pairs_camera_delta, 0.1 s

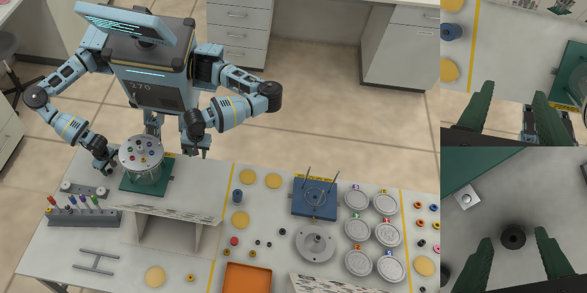R -538 111 1788, 0 58 82, -45 73 -52, 48. L -92 32 1491, 0 59 81, -98 -16 12, 45. Base. Camera 1539, 0 -59 -81

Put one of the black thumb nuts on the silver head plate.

R: position x=+0 y=+7 z=+10 rotation rx=-0.1 ry=+0.3 rz=+0.2 | L: position x=+0 y=+0 z=+0 | base forward=+0 left=+0 turn_left=+0.0
